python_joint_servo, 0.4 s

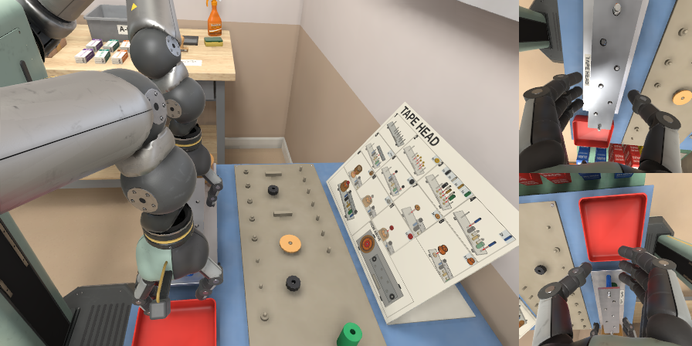R joints 131 54 -124 129 -76 17 -21, 418 -275 131, 1 0 -100, -100 -1 -1, 40, tips 0 -30 145, 23 27 146, 0 28 147, -23 27 146. L joints 130 -2 -121 109 -46 28 23, 418 -54 111, -1 -1 -100, 100 5 -1, 68, tips 0 43 145, 23 -42 147, 0 -42 147, -23 -42 147. Torso joints 712. Base. Camera 476 -539 583, 14 77 -63, 99 -12 7
right.servo_j([2.291, 0.951, -2.169, 2.253, -1.325, 0.305, -0.358])
right.gripper.move(0.040)
right.move_thumb(0.000, -0.030, 0.145)
right.move_index(0.023, 0.027, 0.146)
right.move_middle(0.000, 0.028, 0.147)
right.move_ring(-0.023, 0.027, 0.146)
left.servo_j([2.263, -0.032, -2.118, 1.901, -0.806, 0.495, 0.408])
left.gripper.move(0.068)
left.move_thumb(0.000, 0.043, 0.145)
left.move_index(0.023, -0.042, 0.147)
left.move_middle(0.000, -0.042, 0.147)
left.move_ring(-0.023, -0.042, 0.147)
torso.move(0.712)
base.move(0.000, 0.000, 0.000)

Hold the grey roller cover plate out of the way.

right.servo_j([2.298, 0.958, -2.170, 2.264, -1.334, 0.310, -0.336])
right.move_thumb(0.000, -0.030, 0.144)
right.move_index(0.023, 0.026, 0.146)
right.move_ring(-0.023, 0.028, 0.146)
left.servo_j([2.263, -0.035, -2.114, 1.910, -0.794, 0.487, 0.375])
left.gripper.move(0.069)
left.move_thumb(0.000, 0.044, 0.145)
left.move_middle(0.000, -0.043, 0.147)
